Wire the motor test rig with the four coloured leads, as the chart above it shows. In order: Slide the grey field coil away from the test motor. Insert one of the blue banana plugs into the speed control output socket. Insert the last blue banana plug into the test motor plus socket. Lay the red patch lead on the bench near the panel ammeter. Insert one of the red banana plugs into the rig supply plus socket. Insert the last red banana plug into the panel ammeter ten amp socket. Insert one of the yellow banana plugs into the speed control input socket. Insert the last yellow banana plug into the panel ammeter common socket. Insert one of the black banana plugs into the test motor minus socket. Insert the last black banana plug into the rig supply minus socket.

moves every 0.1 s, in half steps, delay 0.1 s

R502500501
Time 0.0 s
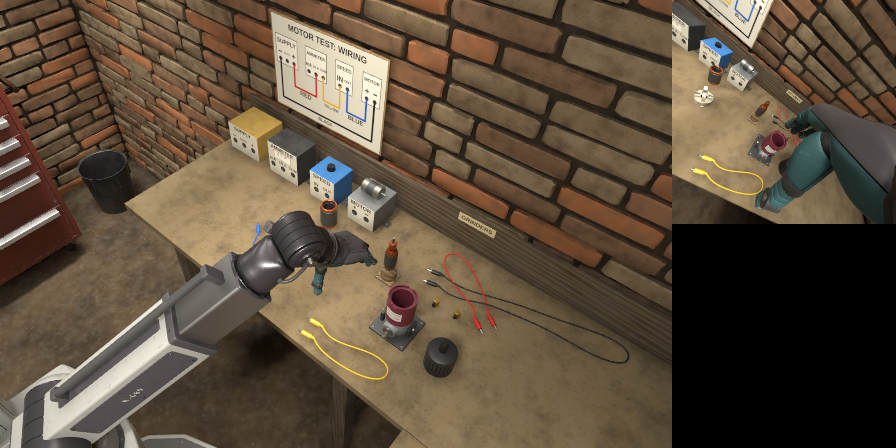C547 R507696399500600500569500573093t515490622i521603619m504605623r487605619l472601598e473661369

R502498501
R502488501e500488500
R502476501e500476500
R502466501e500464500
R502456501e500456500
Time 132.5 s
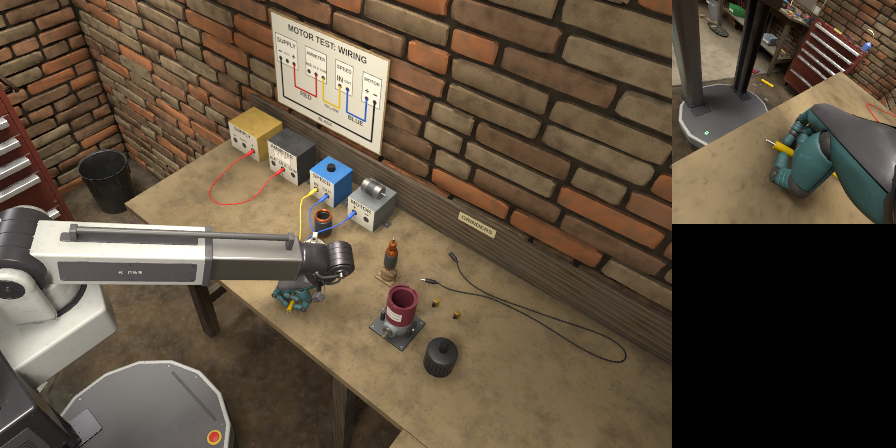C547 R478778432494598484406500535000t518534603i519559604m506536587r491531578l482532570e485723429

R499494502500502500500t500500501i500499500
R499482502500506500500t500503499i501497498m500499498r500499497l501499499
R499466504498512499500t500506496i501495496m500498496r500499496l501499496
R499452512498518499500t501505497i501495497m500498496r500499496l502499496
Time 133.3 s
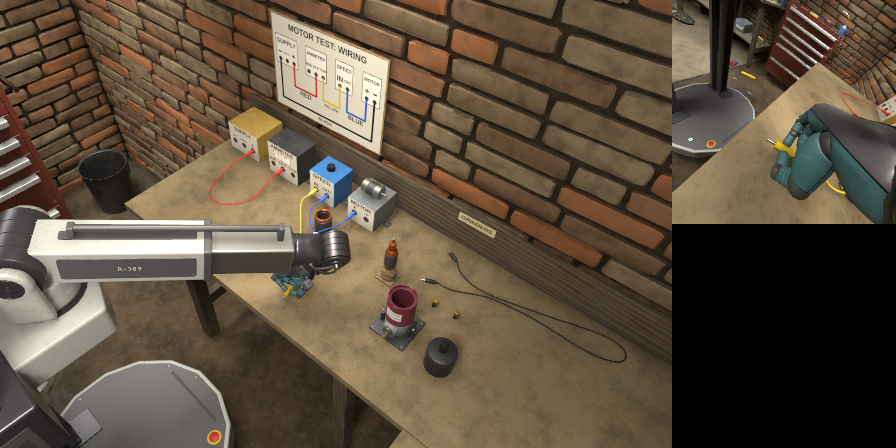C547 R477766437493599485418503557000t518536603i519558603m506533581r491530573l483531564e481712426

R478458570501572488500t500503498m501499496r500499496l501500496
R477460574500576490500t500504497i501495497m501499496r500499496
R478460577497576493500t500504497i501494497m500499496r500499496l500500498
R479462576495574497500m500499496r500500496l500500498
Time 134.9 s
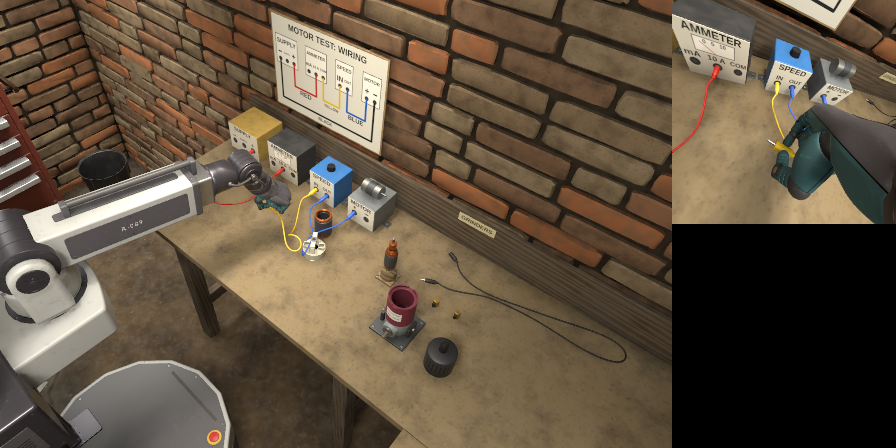C547 R460754500473596508591523535000t518537604i519558604m507532570r492529564l483531556e431698467

R487530578500576507500
R488530577500574507500
R493532576501572506500
R497534574502568504500
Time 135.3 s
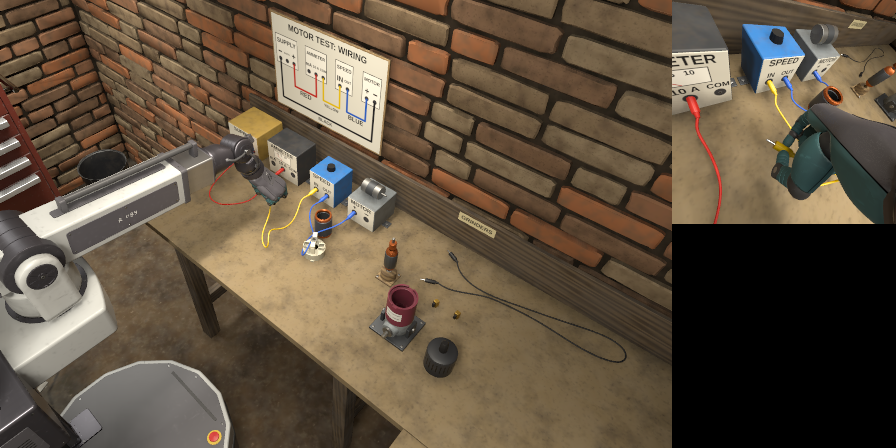C547 R457760517477595521595527482000t518537604i519558604m507532570r492529564l483531556e426703488

R504534564504558505500
R511530551502546504500
R513522534500530503500
R512516518502516501500
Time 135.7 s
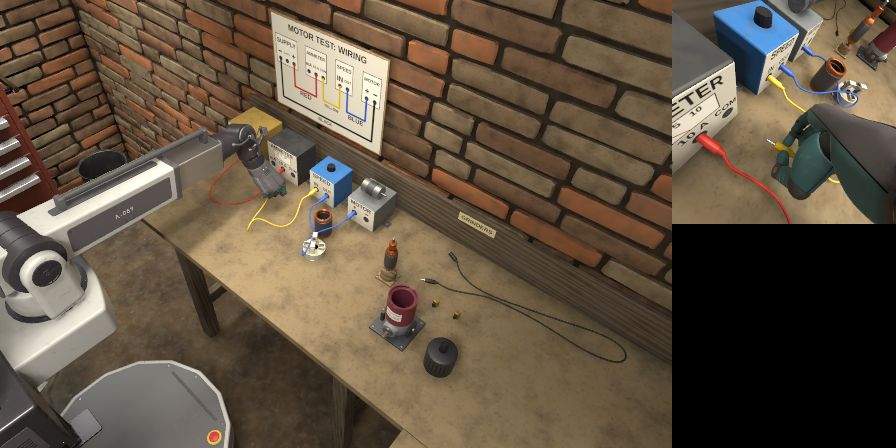C547 R458767531486594531577530444000t518537604i519558604m507532570r492529564l483531556e428708507

R507508507t500505496i501494497m500500499
Rt500503497i501496498
Rt500502498i501497499m500500502r500500499l501500502
R503500500m500500504r500500501l501500504
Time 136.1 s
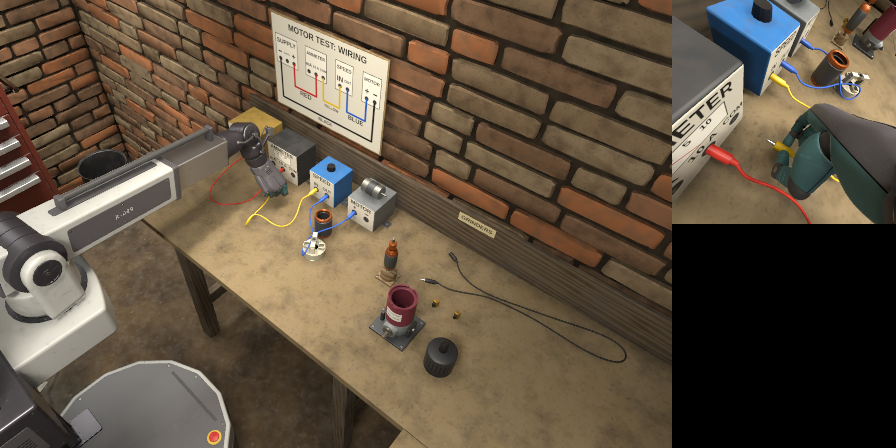C547 R459769534488594532573531439000t518537604i519558604m507532570r492529564l483531556e429710511

hold
Ri500495498m500501503r499501501l500500504
R505500503499502502500
R512500511498504503500
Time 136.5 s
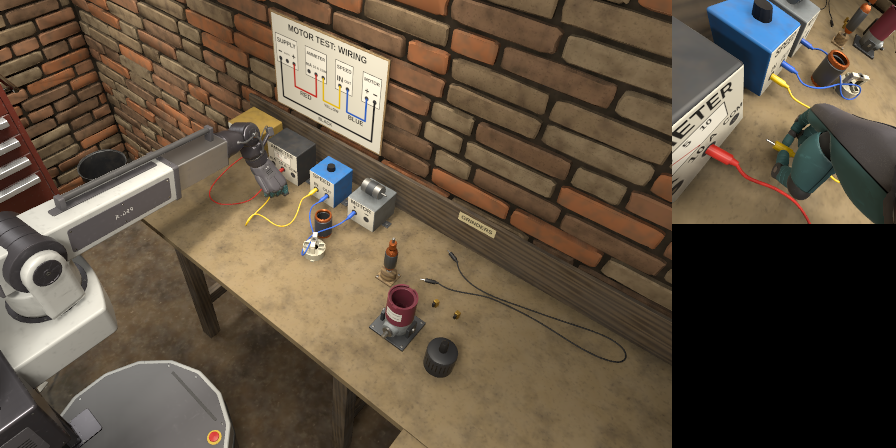C547 R459769534488594532573531439000t518537604i519559605m507532573r492529566l483531559e429710511

R520500521495504504500
R528500529494504505500
R527500528494504505500
R520500521497504505500
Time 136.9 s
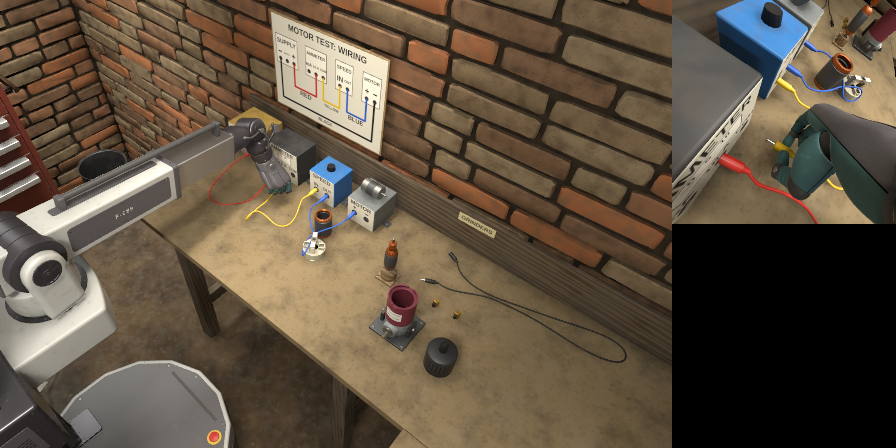C547 R462769538486594530571531436000t518537603i519559605m507533574r492530568l483531560e434710517

R511500512
hold
hold
R501500498
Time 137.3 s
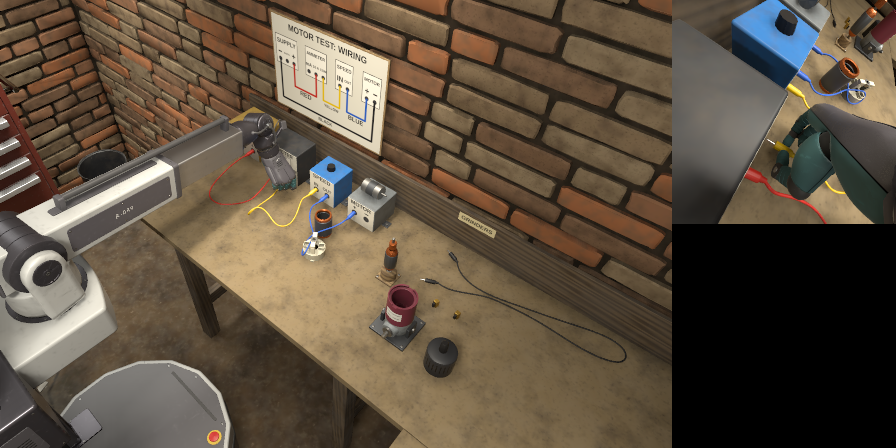C547 R465769541484595528569531434000t518537603i519559605m507533574r492530568l483531560e438710521

hold
R505500503
R510498510
R512498514
R511500512
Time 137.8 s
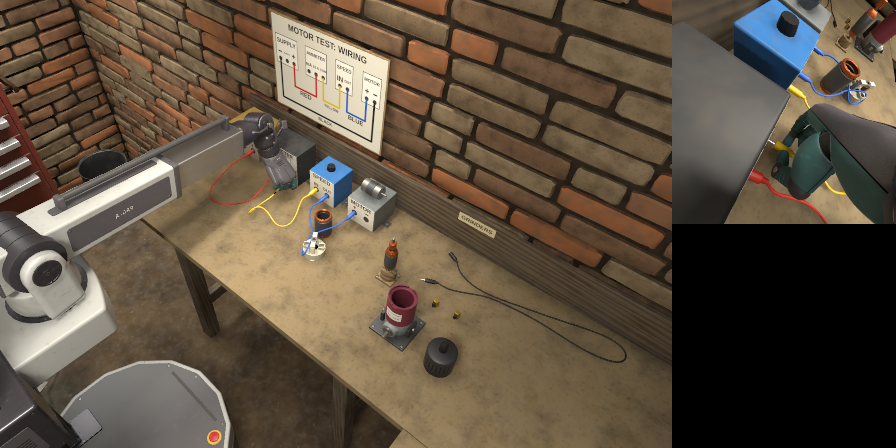C547 R466769542484595528569531434000t518537603i519559605m507533574r492530568l483531560e439710522

R510500510
R508500506
R507500505503500495500
R505500503510504490500
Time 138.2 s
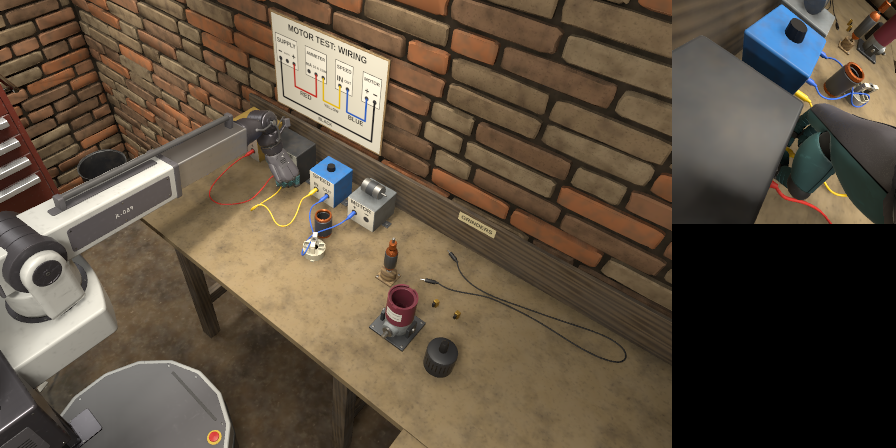C547 R468769544484595528569531434000t518537603i519559605m507533574r492530568l483531560e440710525

R505500503512504489500
R503500502
Rt500502498i501494496r500500499
Rt500503498r500500498l501500501
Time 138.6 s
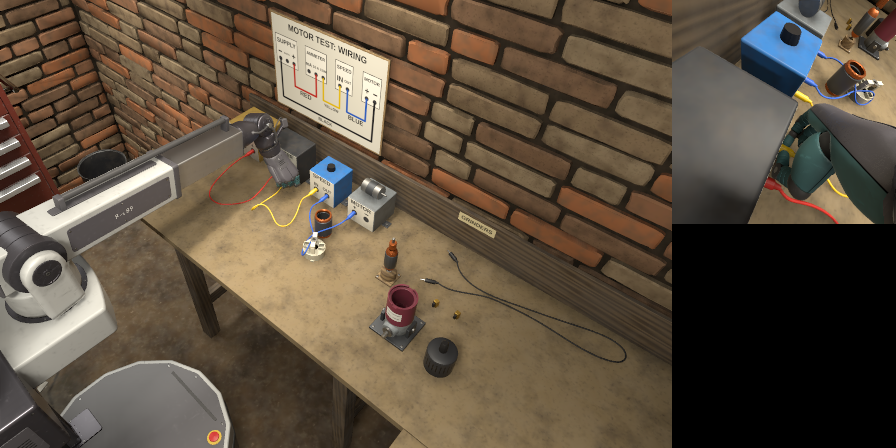C547 R468769545491593534570531435000t517537603i519559605m507533574r492530568l483531560e438711522

Ri502493495m500500498r500500496l501500499
Rt501509494i503488492m500500499r500500498l501500500
Rt502516489i504482487l501500501
Rt503523483i505478481m500500499r500500498l501500501
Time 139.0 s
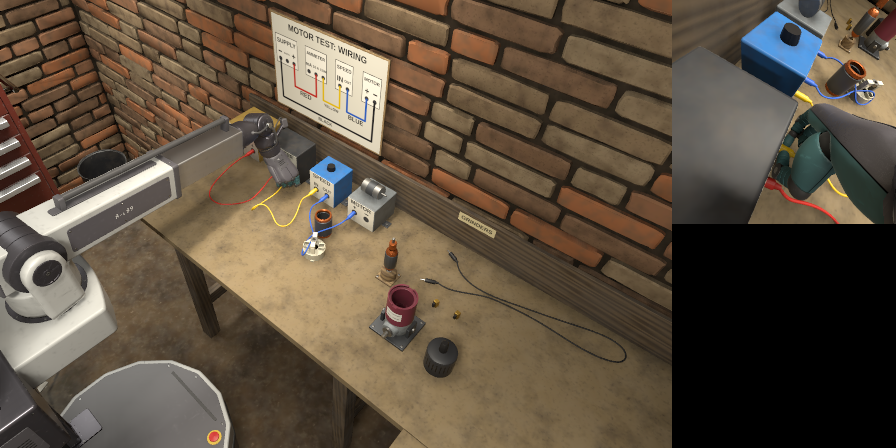C547 R468769545491593535570531435000t517537604i519558604m507533573r492529567l483531559e438711522

Ri505479482m500500498r500500497l501500500
R503500502t504525481r500500496l500500499
R507500505m500499498
R509500509t504524480l500500499
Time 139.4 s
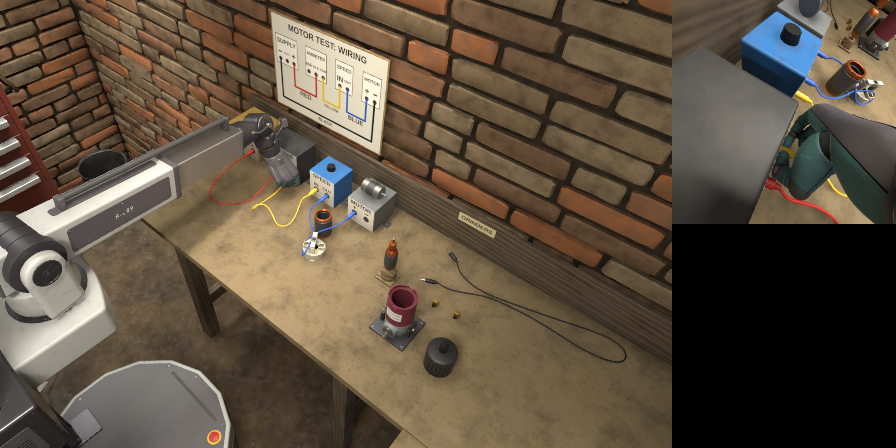C547 R468769545491593535570531435000t517537604i520556603m507533572r492529566l483531558e438711522

R510500510
R510502510
R512502511
R514502512
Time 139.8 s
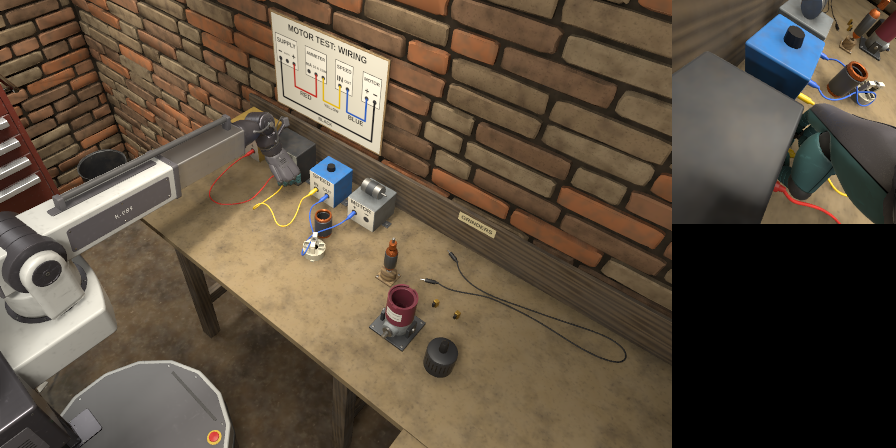C547 R469769546491593535569531435000t517538604i519556603m507532571r492529564l483531557e439711524

R512502514
R514502515
R515502518t506523481i505479481m500500499
R503502502
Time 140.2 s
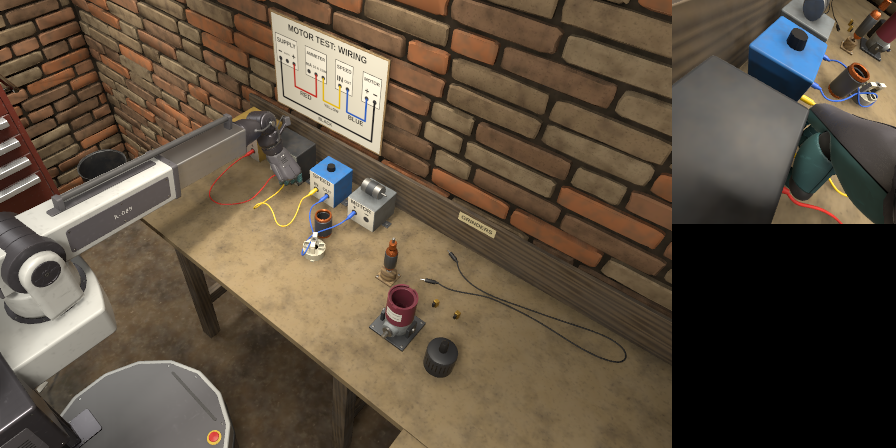C547 R470769547491593534569531435000t514538604i519556603m507532571r492529564l483531557e440711525

hold
hold
R503502502
hold
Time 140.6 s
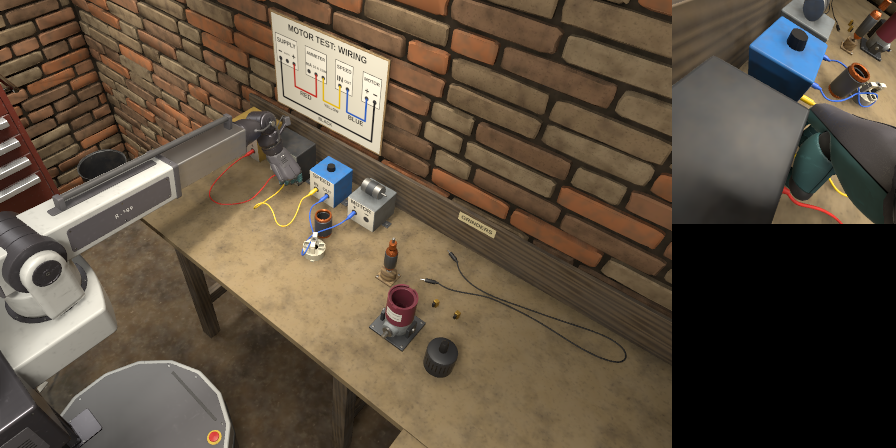C547 R470769547491593535569531435000t515538604i520556603m507532570r492529564l483531557e440711524

hold
R502502501
R500502500
R500502497
R500502497
R500502497
hold
hold
R501500498
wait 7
Rt503517488i503484488r500500499
Rt501506497i501495497r500500499
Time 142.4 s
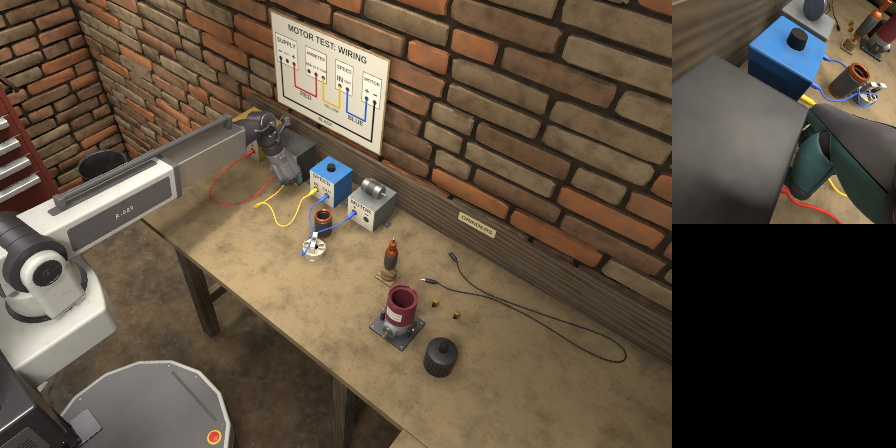C547 R470769547491593534570531435000t516538604i520556603m507532570r492529564l483531557e439711524

Rt500499500i500501500r499500500
Rr499500500
Rt500499499r500501500
Rt500499499i499501500r501500500
Rt500496501i499503501
R502500501t501493500i499508502m500501506r500500504l500500502
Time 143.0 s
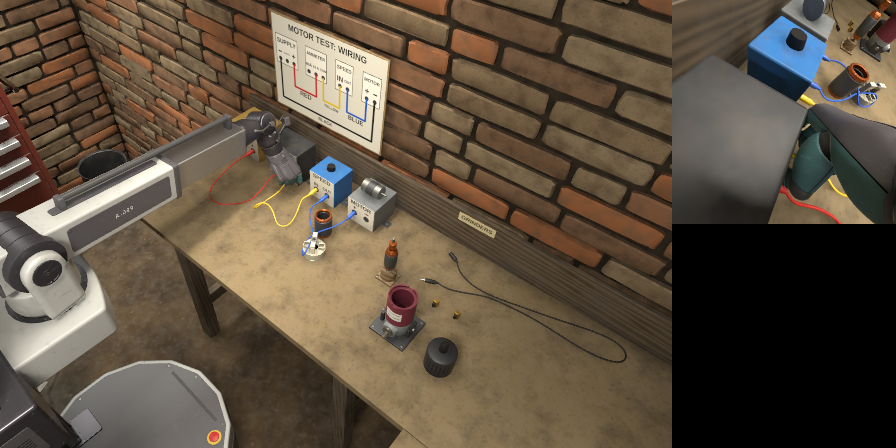C547 R470769546491593534570531435000t516536604i519558603m507532570r492530564l483531557e439711524

Rt501490500i499510502m500500507r499499506l500500508
Rt502495499i499506501m499502511r499501510l500500506
Rt501499499i499502500m499502510r499502509l500501506
Rt501502500m499503509l500501504
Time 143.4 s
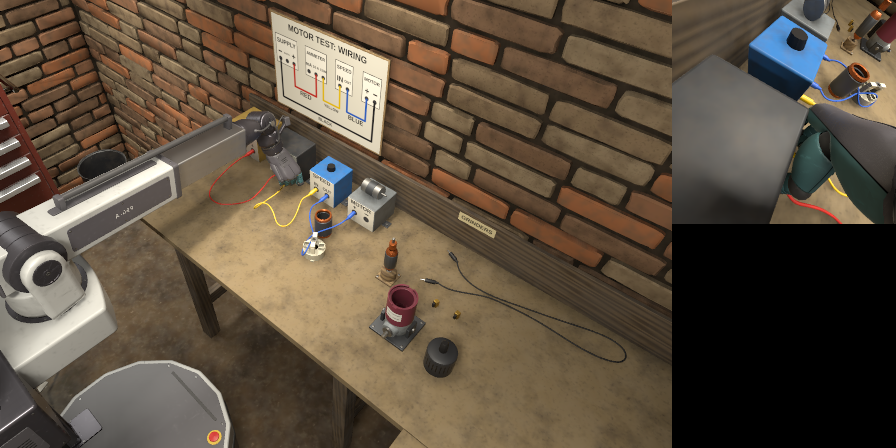C547 R470769547491593534570531435007t516528604i518567605m507533575r492529569l483530561e439711524

R501500498i500499500r499501503l500502507
R497496493r500500502
R492490490m500501502r500500501
R487478484
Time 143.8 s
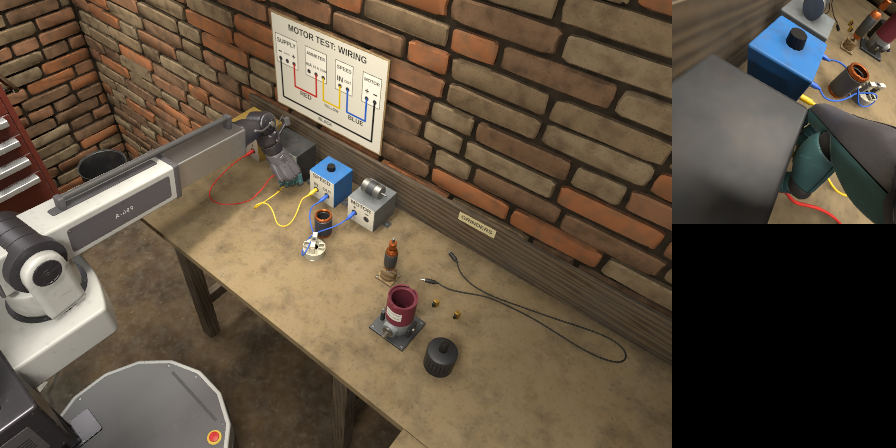C547 R470769546491593534570531435008t518529604i518567605m506535586r491531578l482532569e439710524

R483468479
R482456470l500500501
R485448470
R492444473
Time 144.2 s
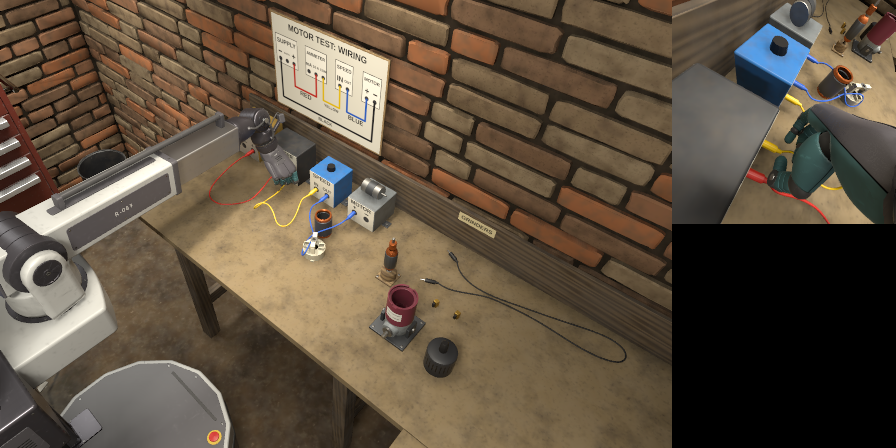C547 R466762542491593535570531435007t518529604i518567605m506536587r491531578l482532570e435705519

R499446477
R505458486
R506472492
R505488496
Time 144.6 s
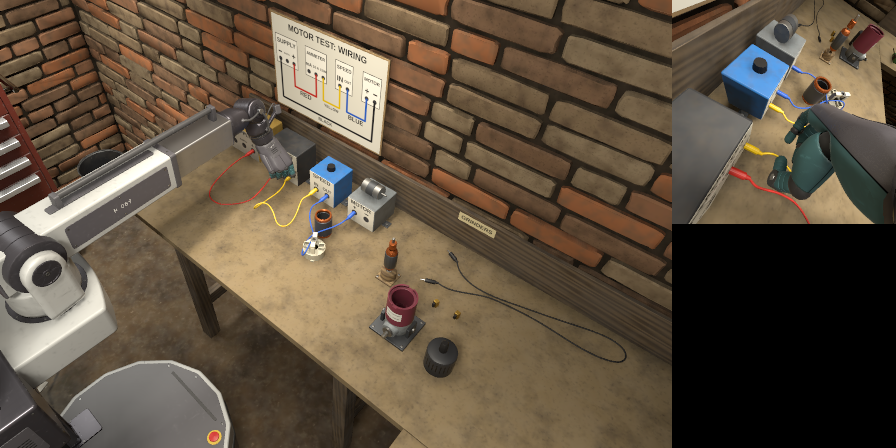C547 R465752537491593535570531435007t518529604i518567605m506536587r491531578l482532570e434695514

hold
hold
hold
B500496500
B501487500
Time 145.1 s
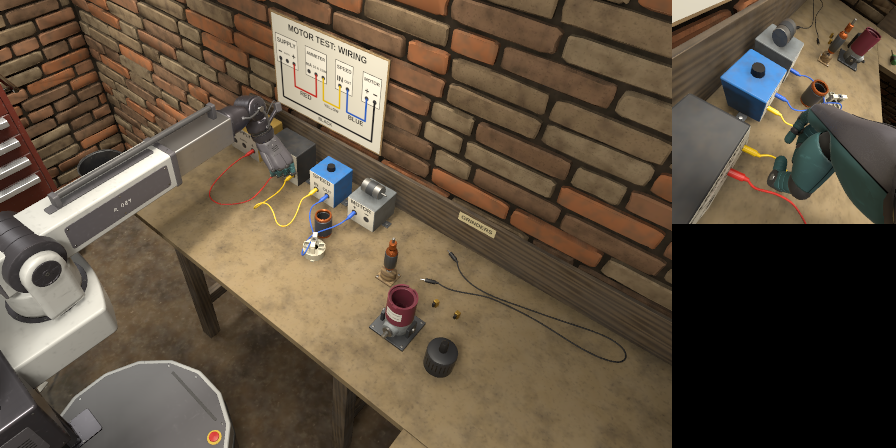C547 R466749536491593534570531435007t518529604i518567605m506536587r491531578l482532570e435694514

B502474500
B503461500
B503450500
B504443500
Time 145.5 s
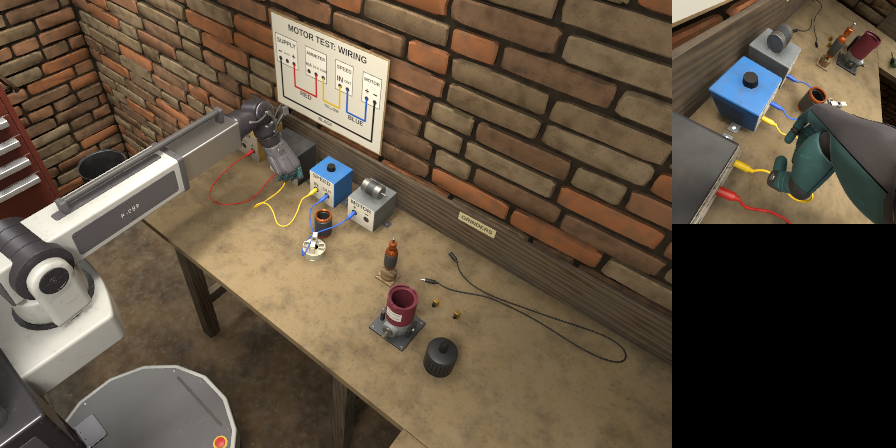C547 R473750530491593534570531435008t518529604i518567605m506536587r491531578l482532570e443694507

B504438499
B504436499
B504437500
B504441500
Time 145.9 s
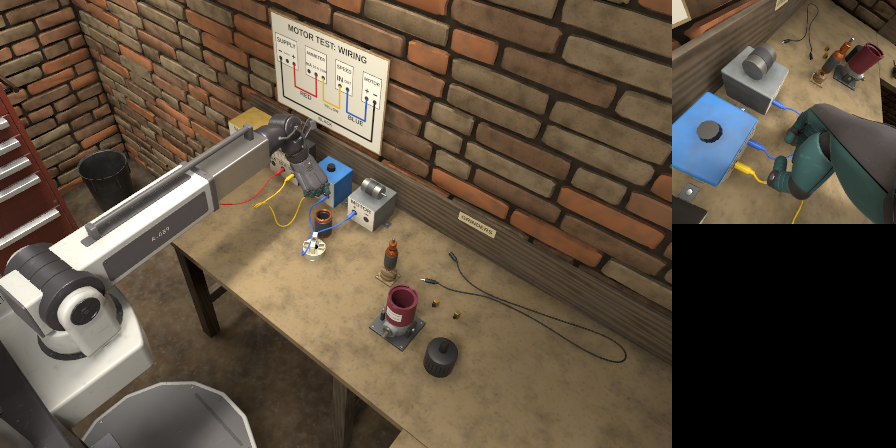C547 R493750514491593534569531435007t518529604i518567605m506536587r491531578l482532570e462694491

B504448500
B503458500
B502471500
B501484500
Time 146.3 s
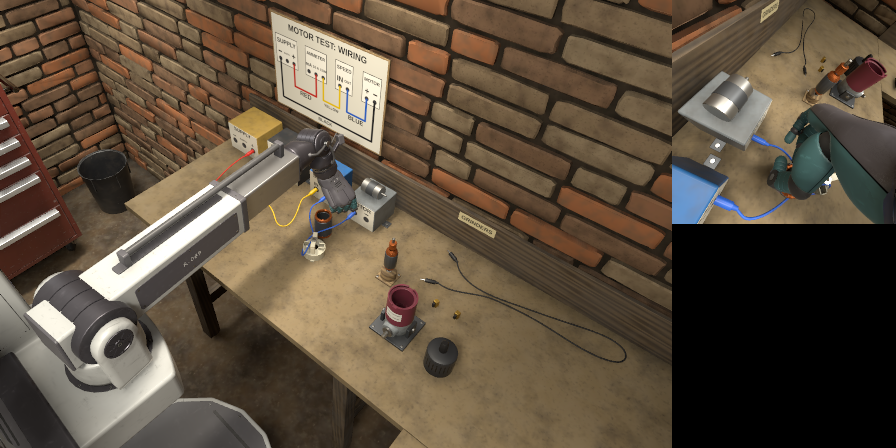C547 R509750500490593535569531435007t518529604i518567605m506536587r491531578l482532570e479694477

hold
hold
hold
hold
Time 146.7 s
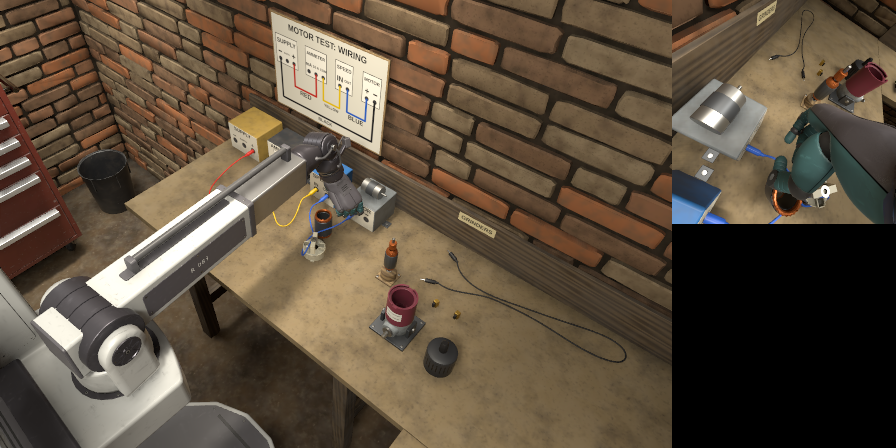C547 R513750497491593534569531435007t518529604i518567605m506536587r491531578l482532570e482694475

hold
R513500495498496499500
R530502489498488499500
R555504480498478496500
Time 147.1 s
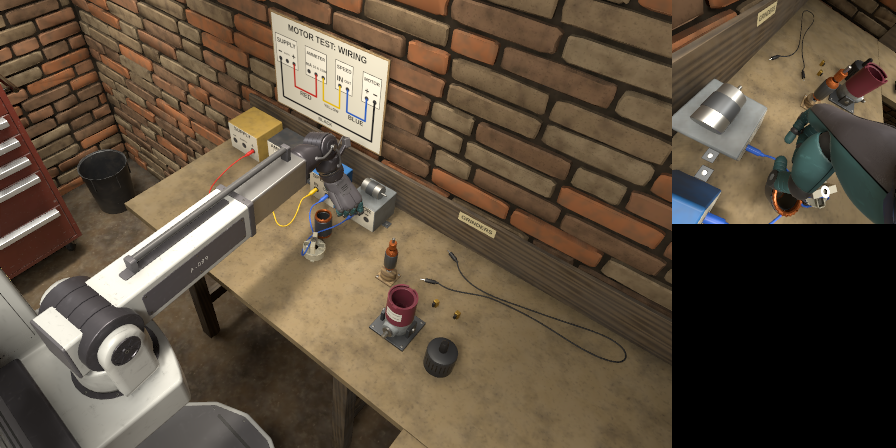C547 R514750497491594534570530436008t518529604i518567605m506536587r491531578l482532570e483694474

R579504470495470494500
R601504463494462491500
R612506458494456488500
R617508455495454487500
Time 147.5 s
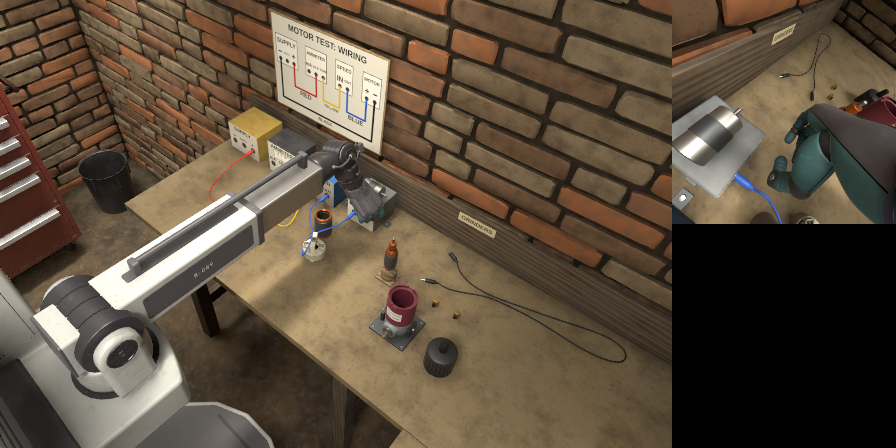C547 R529750491487595529583526451008t518529604i518567605m506536587r491531578l482532570e495695468

R617512455496454488500
R619516456496454488500
R616522456498456486500
R613528457499456484500
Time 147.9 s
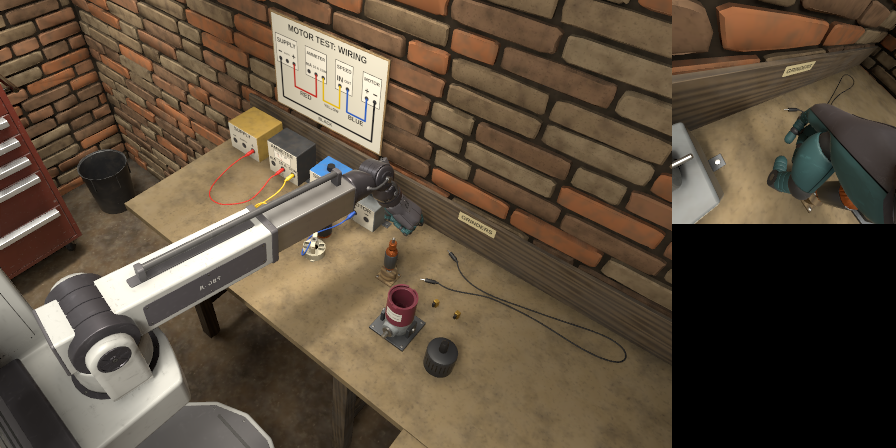C547 R554753482487597521597517482008t518529604i518567605m506536587r491531578l482532570e515699456

R614532455500454486500
R611534456502454487500
R607534458502456487500
R594534463502462487500
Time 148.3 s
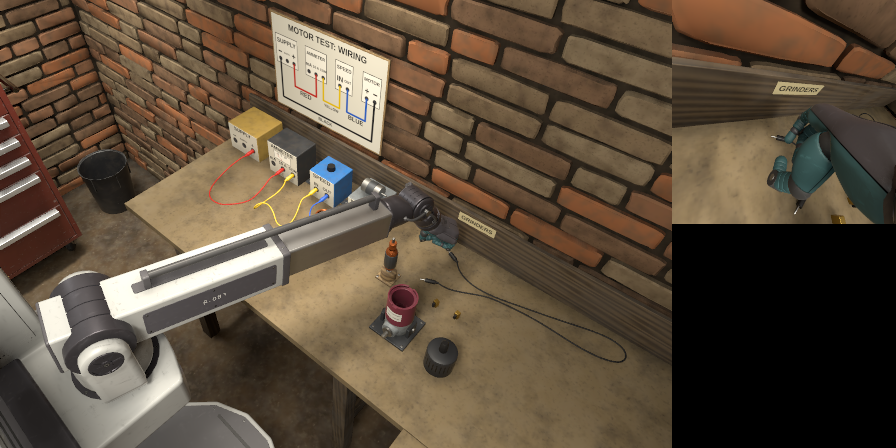C547 R578759473489598516599508515008t518529604i518567605m506536587r491531578l482532570e535706443

R571532472502470490500
R544526482503480492500
R523518492502488497500
R509510497501494498500
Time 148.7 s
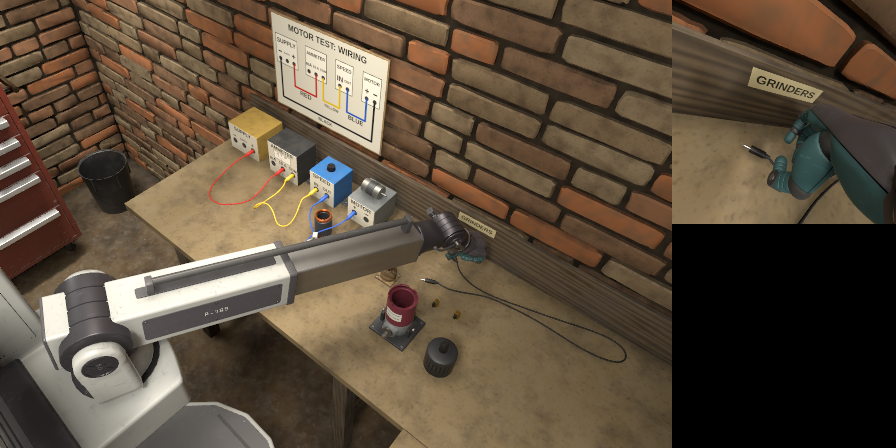C547 R594766466493599516593501537008t518529604i518567605m506536587r491531578l482532570e551713434

R503504500
hold
hold
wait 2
R499500502
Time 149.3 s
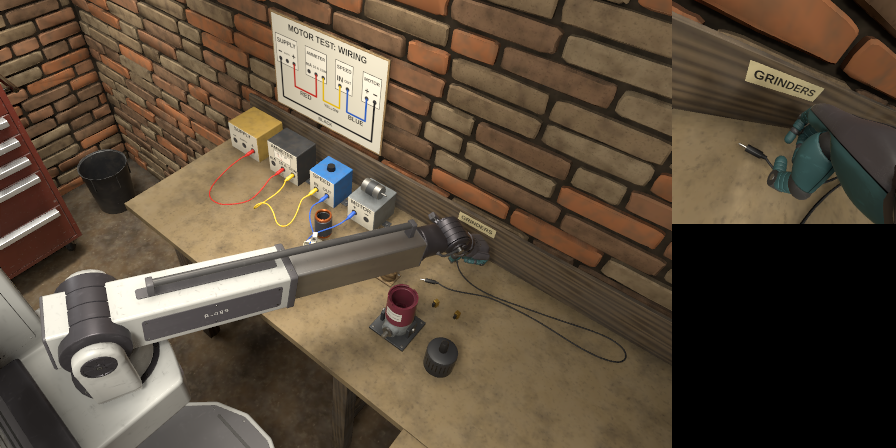C547 R595767466493598516592500539008t518529604i518567605m506536587r491531578l482532570e552715433

hold
hold
hold
R497508508500498500500
R491516516
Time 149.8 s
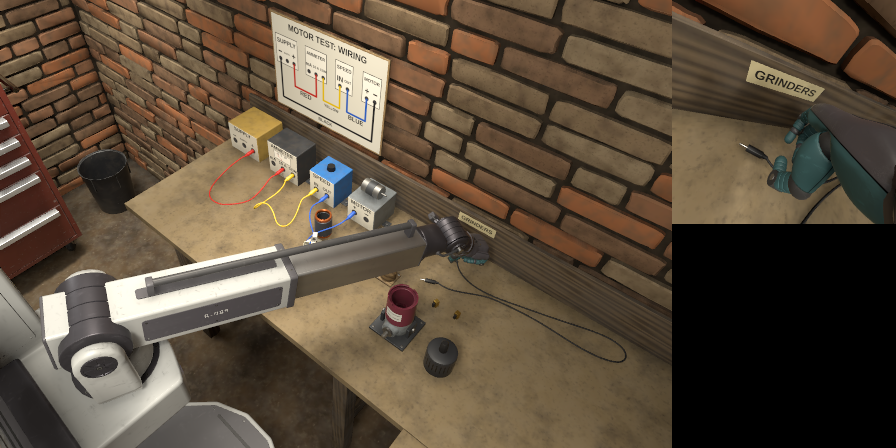C547 R594767466493598516592500539008t518529604i518567605m506536587r491531578l482532570e552715433

R487526525500496500500
R485532529500494500500
R488534524
R492532514
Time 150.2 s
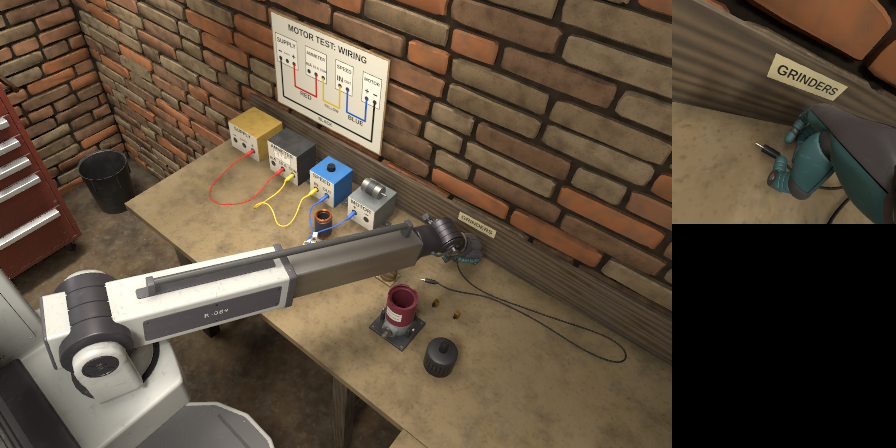C547 R592773471493599516591500542008t518529604i518567605m506536587r491531578l482532570e550719436

R497526508
R498518503
hold
R500504500
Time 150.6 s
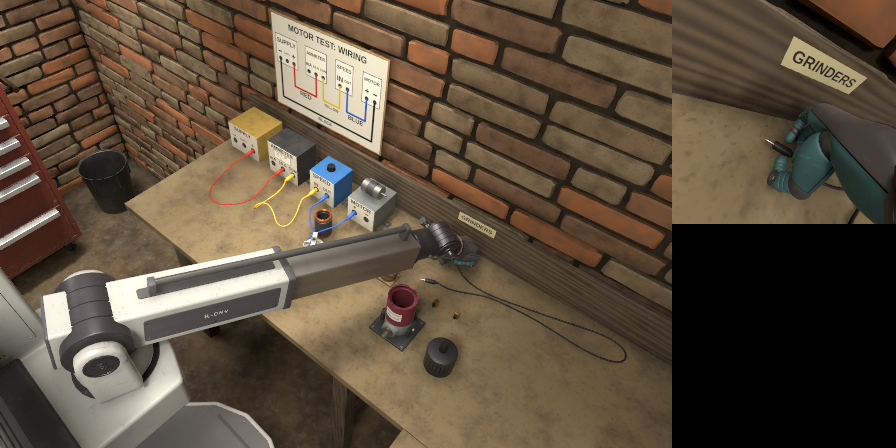C547 R591778473493599516591500542007t518529604i518567605m506536587r491531578l482532570e550724438

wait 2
Rt500504500i500497500
R500506500t500505500i501495500
hold
Ri501495499
Ri500495499
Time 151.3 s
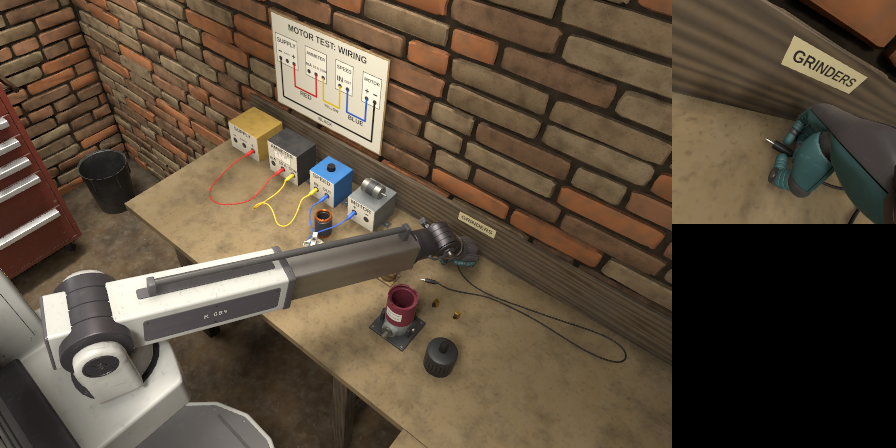C547 R591778473493598516591500542003t518532604i518563605m506536587r491531578l482532570e550724438

Rt500502500i500495499
R502506501t500503500i501495499
R502504501t500499500i500499499
R502496501t500502499i501497498m500500498r500500497l500500499
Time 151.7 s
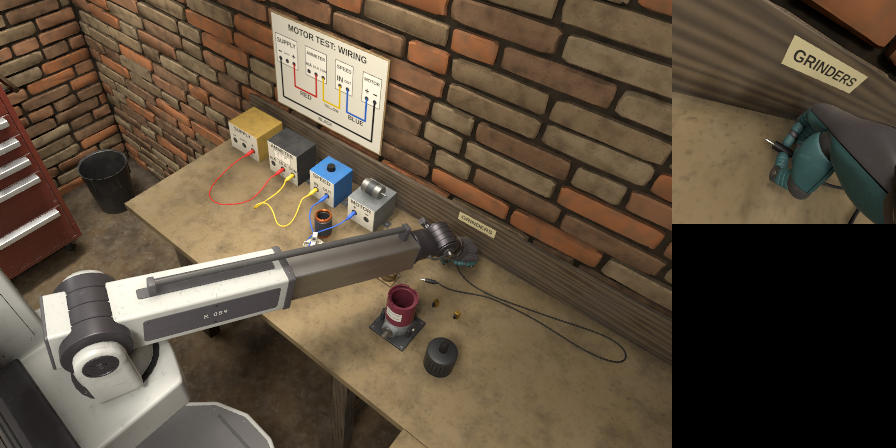C547 R591778473493598516591500542000t518534603i519558604m506536587r491531578l482532570e550724438

R500482500t500505498i501495497m500498496r500499496l501499496
R496462502499502502500t500506497i501494496m500498496r500499496
R490444508499506502500t501507497i501493496m500498496r500499496l502499496
R476432520499512504500t501504498i501495497m500498496r500499496l501500496
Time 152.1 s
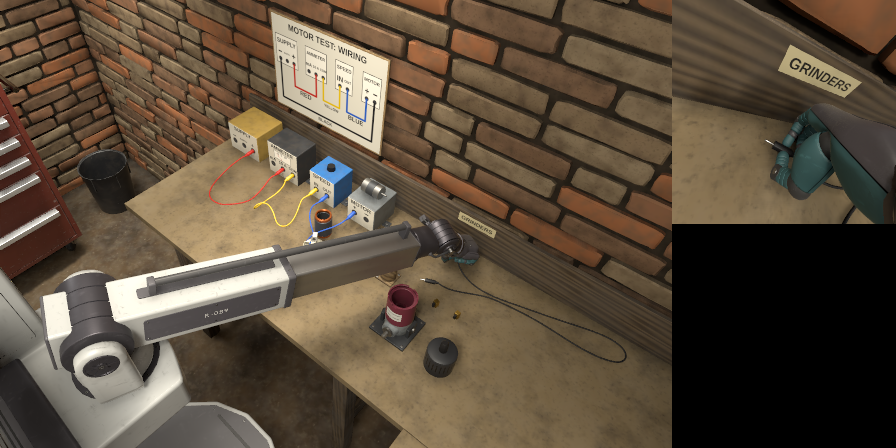C547 R591774473492598515591501542000t518536603i519557603m506535584r492531575l483531567e549721438

R458424532498518506500t500502499i501497499m500498496r500499496l501500496
R440420544498526506500i501496498m500499496r500499496l501500497
R426418553497530508500t500503498i501495498m500499496r500499496l500500497
R420420559499532509500t500504497i501494496m500499496r500499496l500500497
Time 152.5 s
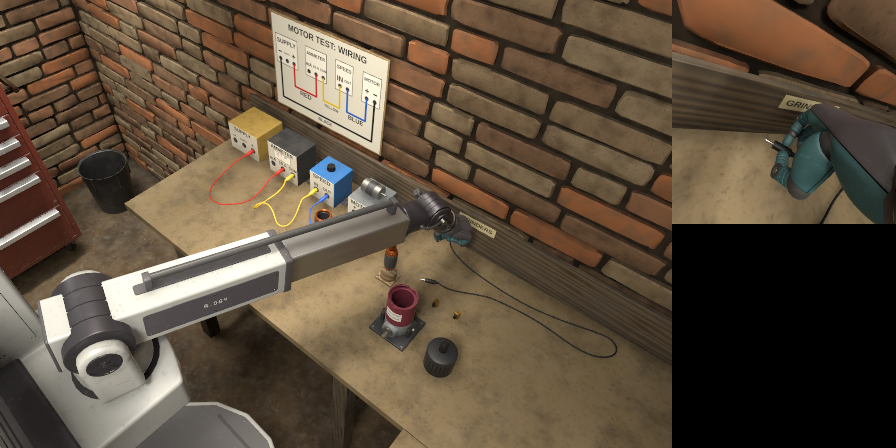C547 R582759479491598516595504529000t518536604i520558604m506533579r492529571l483531562e540706446

R418418562498532510500i501493496m500499496r500499496l500500497
R416418561498534510500t500505497m500500496r500500496
R417422559499534509500t501506496i501492496r500500496
R414430550500532510500m500500497l501500499
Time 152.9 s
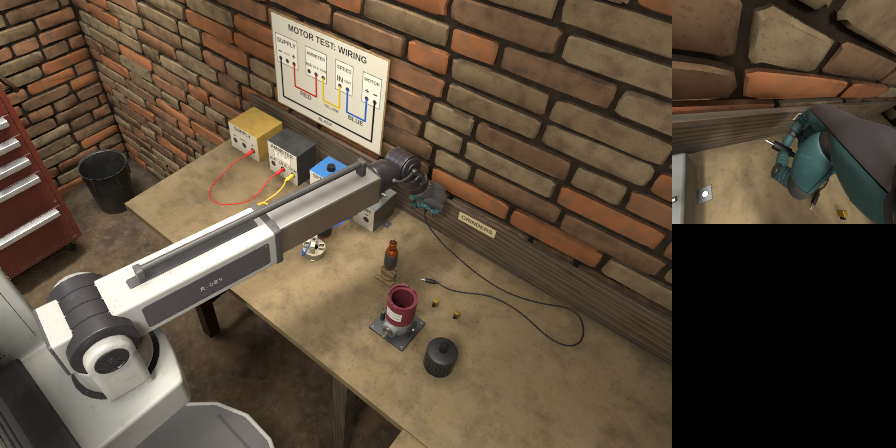C547 R565741491489598517599511506000t518536604i520557604m506532574r492528567l483531558e524690461

R412446536500532510500m501500497r500500497
R406470512502532511500
R400496489502532511500
R396522467502532511500
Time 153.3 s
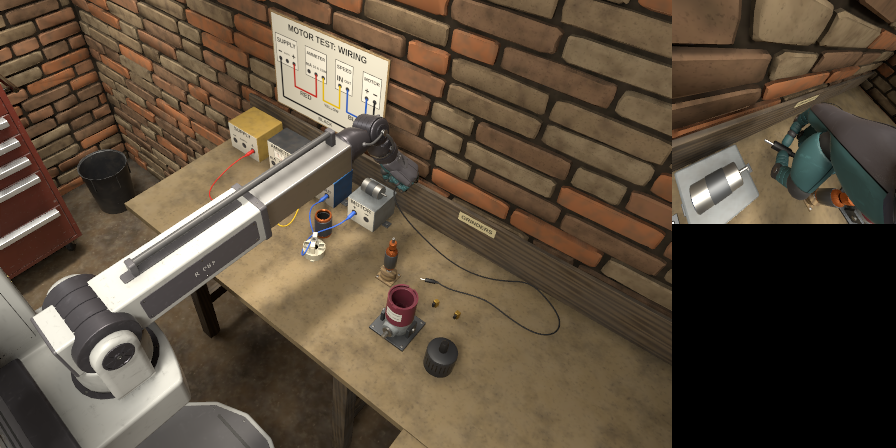C547 R545730499487597521597516481000t518537604i520557604m507532570r492528565l483531557e507679471

R397542452502532511500
R406562446502532511500
R419576451502532511500
R443590460503532509500
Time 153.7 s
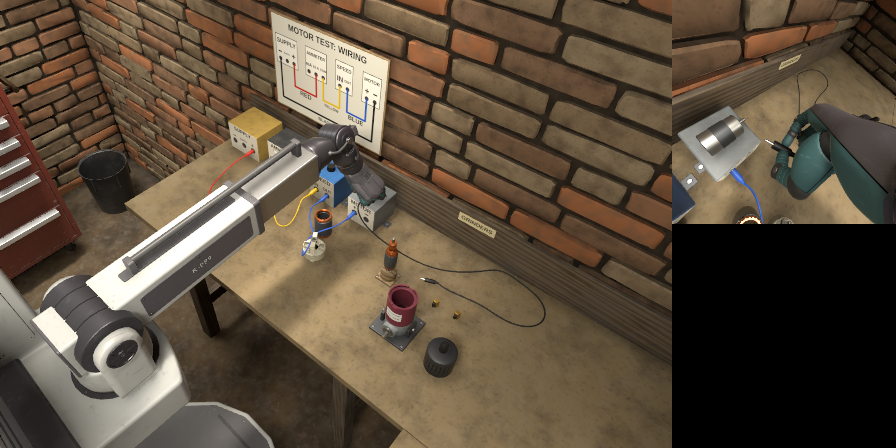C547 R524737490487596526588523459000t518537604i520557604m507532570r492528565l483531556e489684465

R462596471503528509500
R483584486503522507500
R497568498503518507500
R507542507502512504500
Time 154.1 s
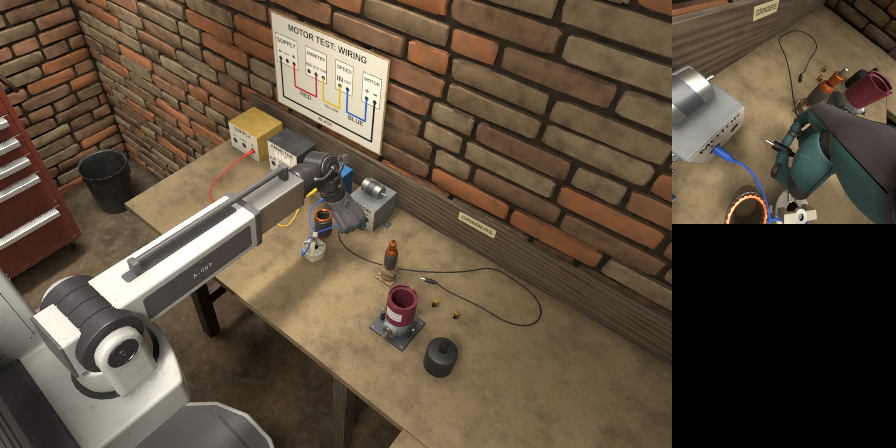C547 R514756484488594531577529443000t518537604i520557604m507532570r492528565l483531556e482699462

R511524512
Rt501505496i500494496
Rt501503498i500496498
Rt501502498m499501502r500501499l500500502
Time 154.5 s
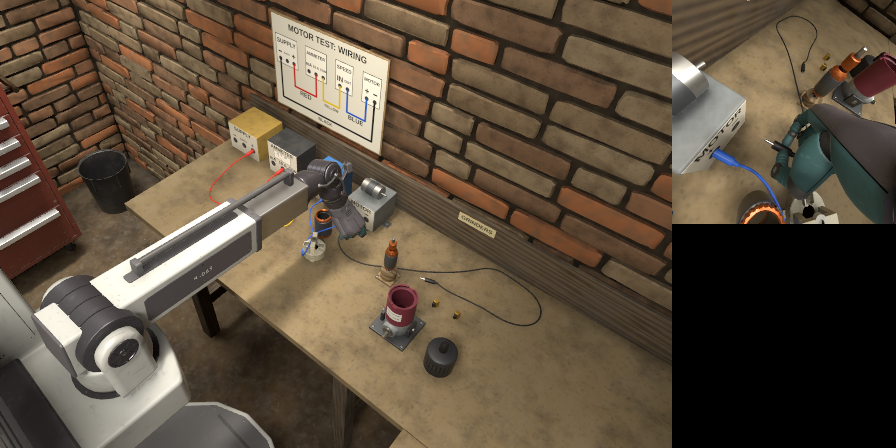C547 R516762486488594533573531439000t518537604i520557604m507532570r492528565l483531556e484704464

Rt500502498m499501503r500501500l500500503
Ri500496498m500501504r499501501l500500504
hold
R503500500
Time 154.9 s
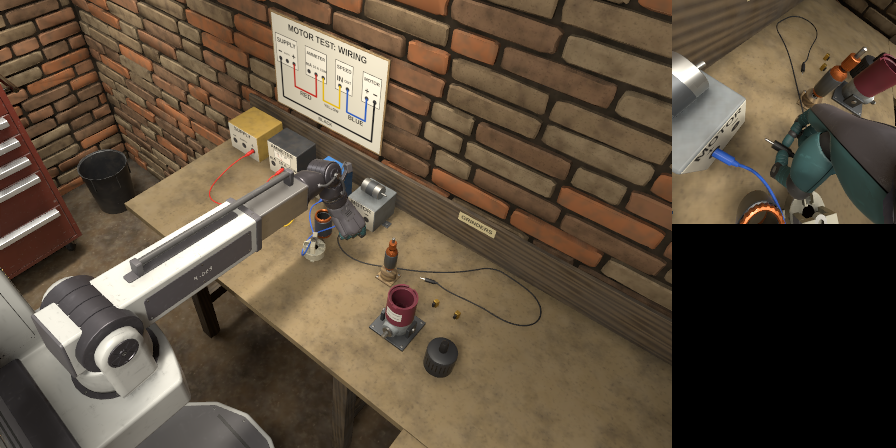C547 R516762486488594533573531439000t519537604i519558604m507533573r492529566l483531558e484704464

R504500498
hold
hold
hold
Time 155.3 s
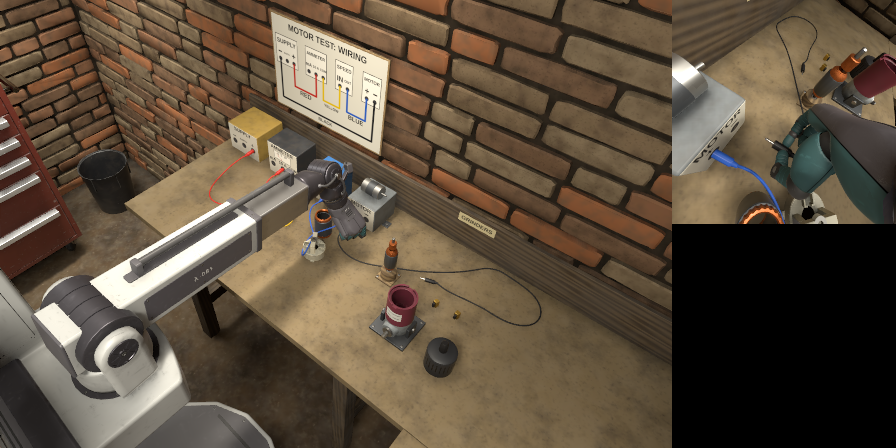C547 R516762485488594533573531439000t519537604i519558605m507533574r492529567l483531559e484704464

R509502509
R515504518
R522508525500498500500
R525514530
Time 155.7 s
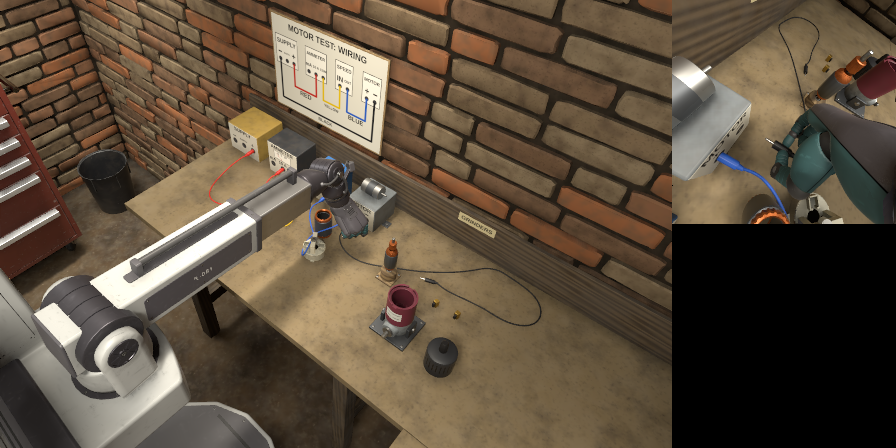C547 R518762488488594533573531439000t519537604i519558605m507533574r492529567l483531559e486704465

R523524526
R518532520
R512526514503498500500
R510514510
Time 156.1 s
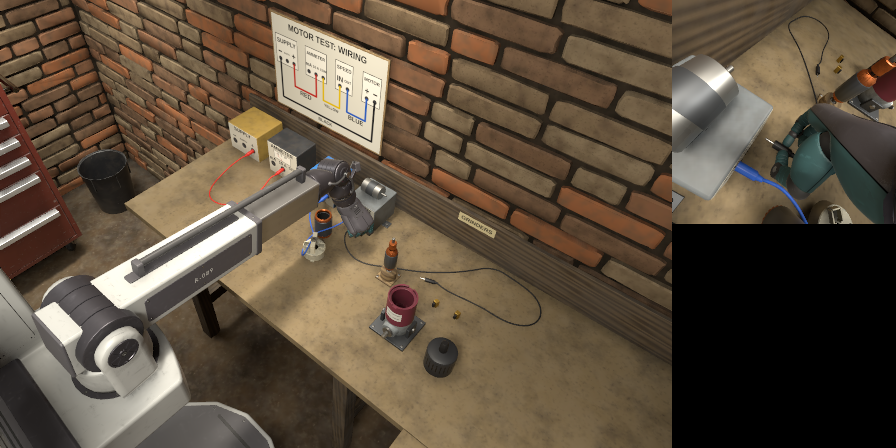C547 R522768493487594533574531440000t519537604i519558605m507533574r492529567l483531559e490709471

R505506503500500500500
hold
hold
hold
R507500505
